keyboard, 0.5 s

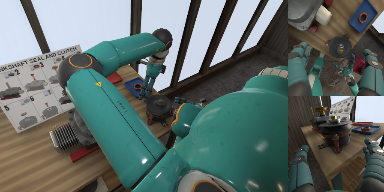R 236 668 560, -100 7 0, 1 6 100, 126, tips 0 -80 142, 12 79 144, -12 78 144. L 62 482 538, -6 99 14, 37 -11 92, 126, tips 0 80 142, 12 -79 144, -12 -79 144. Base. Camera 708, 5 71 70, 100 -7 0

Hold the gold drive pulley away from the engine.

R> d1 w1 L> a75 r73 s27 i7 e18 j7
